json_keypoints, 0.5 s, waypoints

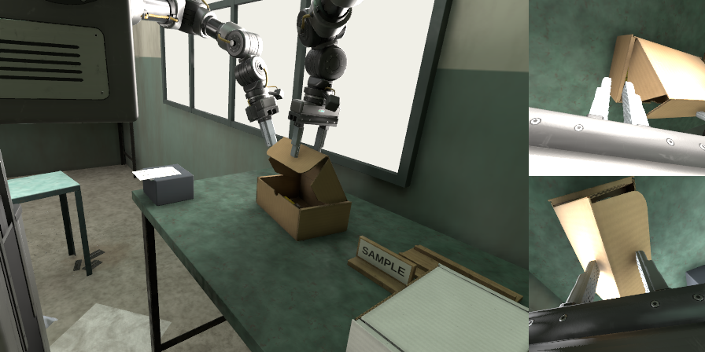R 526 38 185, -9 5 -99, -100 1 9, 52. L 529 225 169, 21 -33 -92, -2 -94 33, 18. Base. Camera 95 -570 372, 44 84 -33, 89 -45 6
{"right": {"points": [536.2, 31.9, 304.5, 561.7, 38.0, 182.0, 489.7, 39.0, 188.3]}, "left": {"points": [503.4, 264.9, 278.9, 528.6, 207.4, 175.0, 529.3, 243.1, 162.3]}, "base": [0.0, 0.0, 0.000]}

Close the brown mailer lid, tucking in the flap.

{"right": {"points": [504.0, 30.5, 268.5, 552.3, 36.5, 153.1, 480.8, 37.5, 145.6]}, "left": {"points": [517.3, 272.4, 280.7, 537.0, 210.0, 178.4, 537.6, 245.1, 164.1]}, "base": [0.0, 0.0, 0.001]}
